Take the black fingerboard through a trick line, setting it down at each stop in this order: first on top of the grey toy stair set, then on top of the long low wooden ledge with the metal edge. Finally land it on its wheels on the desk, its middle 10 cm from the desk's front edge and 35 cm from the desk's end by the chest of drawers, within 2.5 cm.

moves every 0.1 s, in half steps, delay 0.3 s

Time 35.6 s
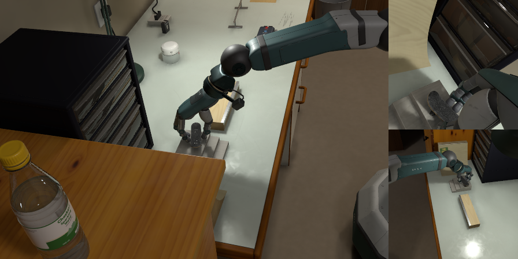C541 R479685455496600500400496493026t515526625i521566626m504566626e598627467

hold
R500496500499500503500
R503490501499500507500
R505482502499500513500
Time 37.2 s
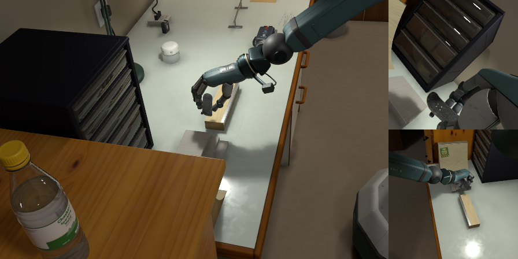C541 R491673476460591501409460503024t515526624i522565625m504565625e614590476

R510522524499504487500
R506512513
hold
hold
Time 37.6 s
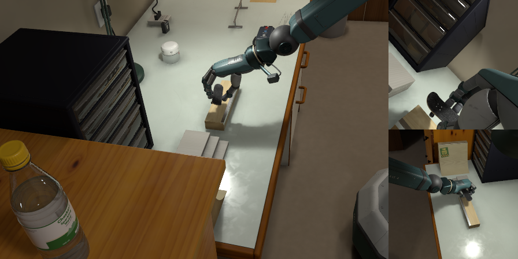C541 R496677487466594503406466509024t515526624i522565625m504565625e615590479

hold
R498504501499500494500
R498508501500500489500
R496510502499500483500
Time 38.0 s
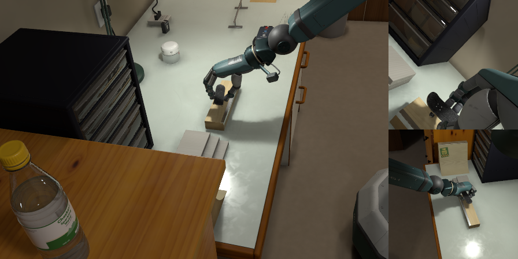C541 R497678488468595503406468510024t515526624i522565625m504565625e615590479

R496510500497500479500
R494510501497500479500
R496512502498500481500
R496510502499500483500
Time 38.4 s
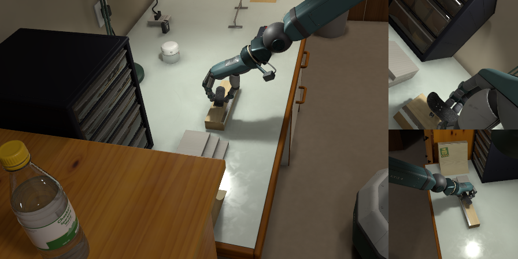C541 R496680488479598502403479510024t515526624i522565625m504565625e613593480

R498512501498500486500
R498512501500500489500
R498512501499500492500
R498510501
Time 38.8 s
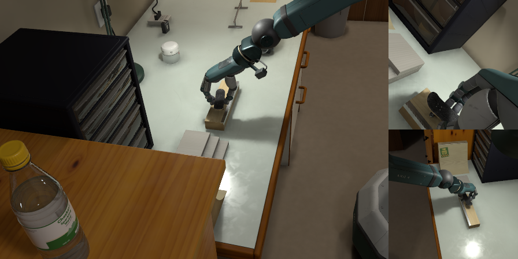C541 R496683488492600501401492510024t515526624i522565625m504565625e610598480

R500512500499500498500t501502500i499499500
R500506500499500498500t500501500i500499500
Rt500499500i500501500m500501500
Rt500497500i500503500m500504500
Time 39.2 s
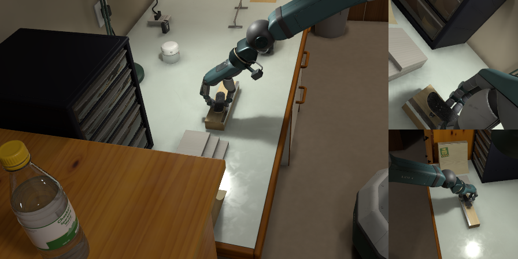C541 R496686488496600500401496510025t515526624i521565626m504565625e608600480

Rt500495500i500505500m500506500
Rt500493500i500509500m500508500
Rt500495500
Rm500504501
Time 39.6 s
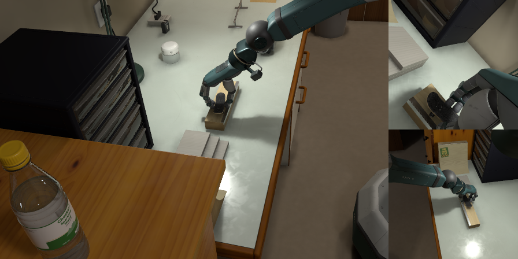C541 R496686488497600500401497511030t515523625i521568626m504568625e608601480

hold
Rm500501500
hold
hold
hold
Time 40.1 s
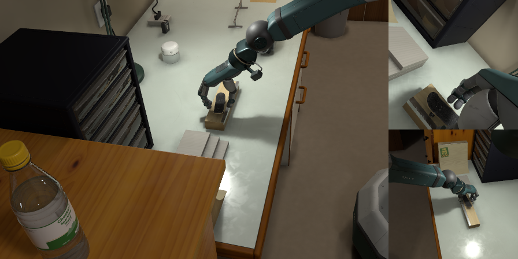C541 R496686488497600500401497511041t515519625i521574626m504575625e608600480

Rt500502500i500498500
Rt500504499
Rt500505500i500494500m500496500
Rt500505500i500494500m500490500
Ri500494499
Rt500504500i500495500m500495500
Rt500504500i500496500m500498500
Rt500504500m500499500
Rt500501500
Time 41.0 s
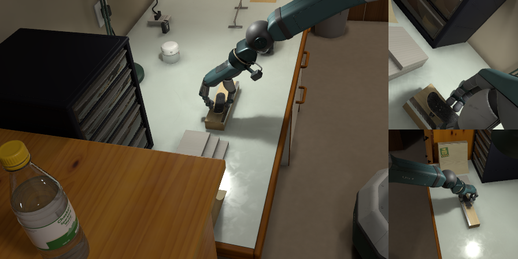C541 R496686488497600500401497511028t515524624i521567625m504566625e608600480

hold
Rt500501499
Rt500504499i500497499m500498500
hold
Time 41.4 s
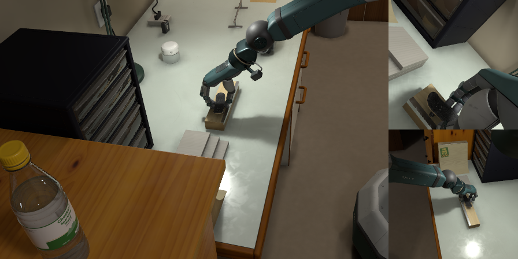C541 R496686488497600500401497511025t515525625i521566626m504566625e608600480

hold
Rt500503500
hold
R502496499500500504500i499499500
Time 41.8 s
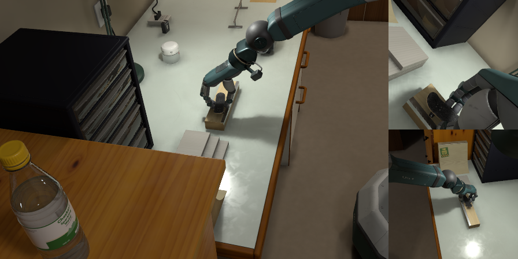C541 R496686488497600500401497511024t515526624i522565625m504565626e608601480

R504488498502500510500
R505478498503500516500
R508472494503500521500
R514466487503498527500
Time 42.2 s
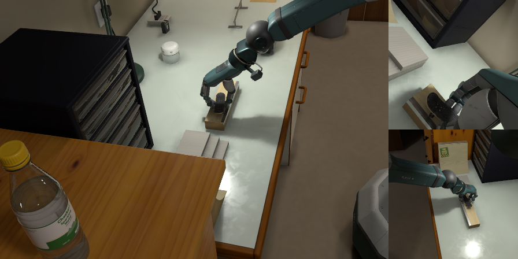C541 R496685488495600500401495511024t515525625i521565625m504565626e609599480

R521462478503496531500
R535466456503494531500
R552476434502490525500
R561490419500488515500
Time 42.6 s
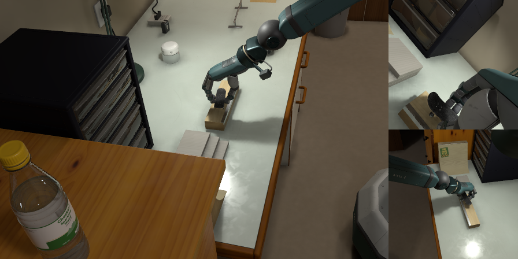C541 R498679486477597502403477509024t515526625i521565626m504565626e615589479

R561502414500486504500
R547528427499488494500
R531548447499490487500
R519554468501494487500
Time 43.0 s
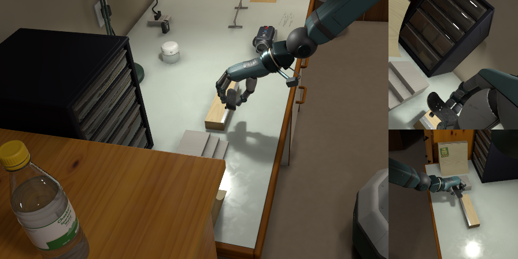C541 R508675472462593501408462502024t515526625i521565626m504565626e623580473

R509546481500496489500
R503526492
hold
hold
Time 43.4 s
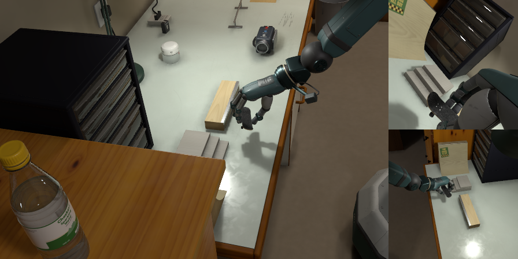C541 R515684463469595499405469496024t515526625i521565626m504565626e621582470

hold
R499502498499500494500
R497506499500500489500
R496510500500500485500
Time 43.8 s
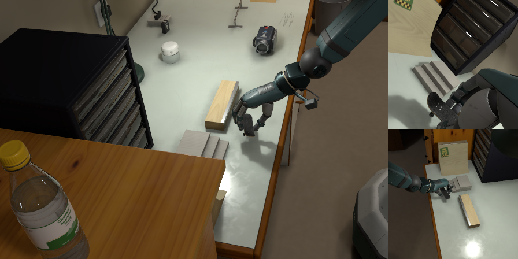C541 R515686462470596499405470496024t515526625i521565626m504565626e621583470

R496512502501500482500
R496512502500500480500
R497512499501500482500
R497510499502500484500
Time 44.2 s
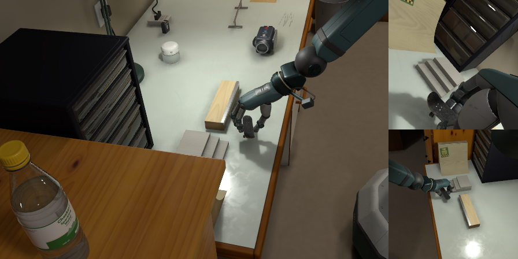C541 R514688462481598499402481496024t515526625i521565626m504565626e619585470

R498510501501500487500
R498512501500500489500
R498514501500500491500
R500512500
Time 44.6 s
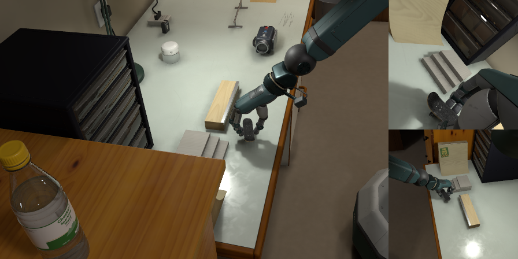C541 R514691462493600500400493496024t515526625i521565626m504565626e617587470

R500510500
Rt500501500i500499500m500499500
Rt500499500i500501500m500501500
Rt500497500i500504500m500504500
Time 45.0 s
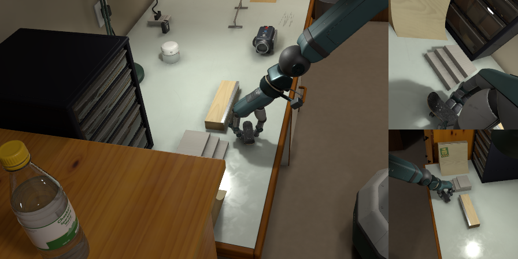C541 R514693462497600500400497496024t515526625i521565626m504565626e615589470

Rt500495500i500506500m500506500
Rt500492500i500509500m500510500
Rt500495500
hold
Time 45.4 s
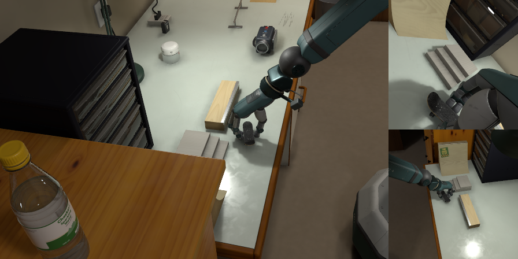C541 R514694462497600500400497496031t515523625i521569626m504568626e615589470

hold
hold
hold
hold
R500486500499500503500i500501500
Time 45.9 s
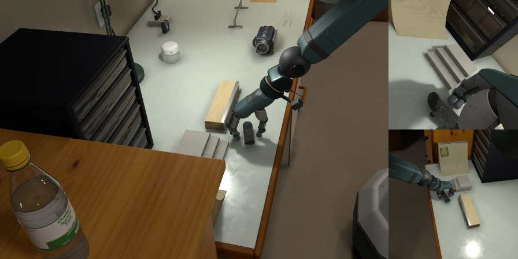C541 R514694462496600500400496496043t515518625i521575626m504576626e615589470

R502468499499500507500t500496500i500505500m500504500
R509448500499500513500t500492500i500508500m500508500
R516436502500500515500t500496500i500504500m500504500
R534426503501500517500t500489500i500511500m500511500
R552424504499500518500t500495500i500504500m500504500
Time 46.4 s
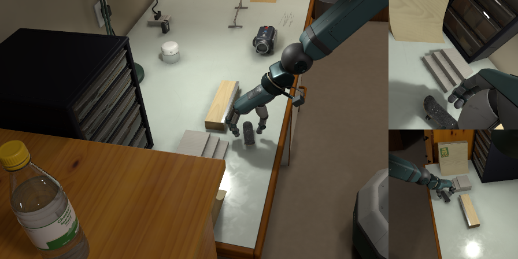C541 R515687462491600499400491496050t515515625i521580626m504580626e619585470

R564426502499500518500t500485500i500514500m500514500
R567434503500500515500t501493499i500506499m500506499
R560444502500500511500t501485499i500515499m500516500
R549454502500500509500t500492499i500507499m500508499
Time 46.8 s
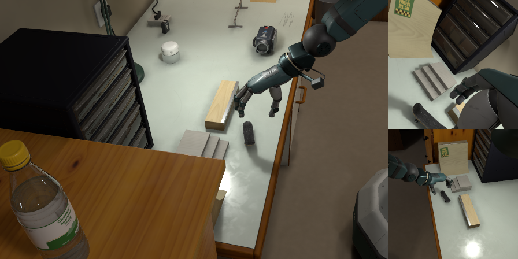C541 R524672463478598499403478496069t515505625i521589626m504589626e633573471

R536466502499500507500t500490498i500507499m500511499
R523478503500500504500i500504499m500505500
R512488501m500504500
R504496500500500500500
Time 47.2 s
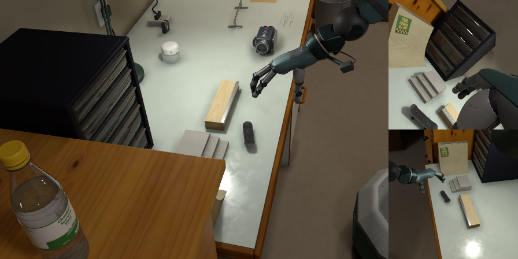C541 R535661463470595499405470497095t515492624i521601625m504602625e646565471

hold
hold
hold
hold
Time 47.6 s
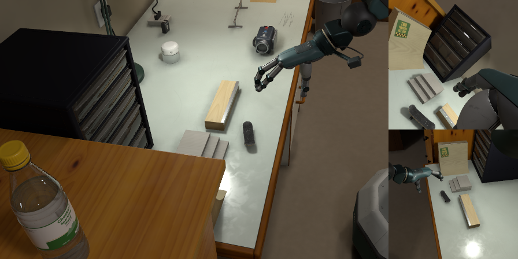C541 R536660463469595499405469497096t515488623i521605624m504606625e649564471

hold
hold
hold
hold
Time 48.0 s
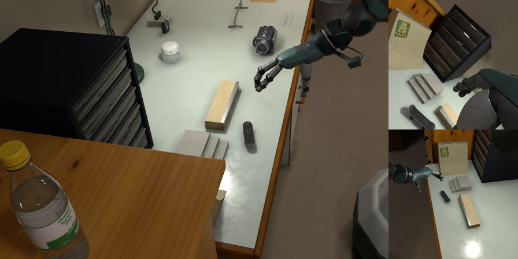C541 R536660463469595499405469497096t515488623i521605624m504606625e649564471

hold
hold
hold
hold
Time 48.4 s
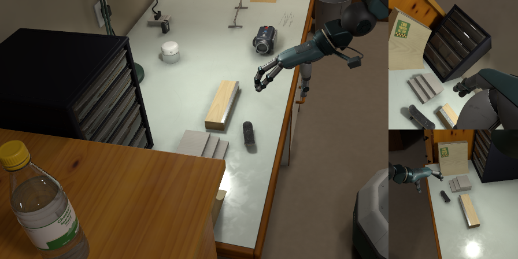C541 R536660463469595499405469497096t515488623i521605624m504606625e649564471

done
